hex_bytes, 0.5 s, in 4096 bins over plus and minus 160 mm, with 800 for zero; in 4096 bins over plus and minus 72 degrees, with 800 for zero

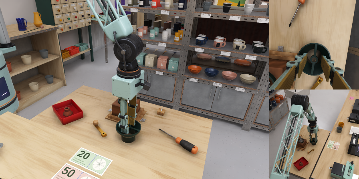R -17 536 649, 0 100 0, -45 0 -89, 50. Base. Camera 1417, 1 49 87, 100 -2 0

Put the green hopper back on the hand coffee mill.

800800800800800800F3D800800800
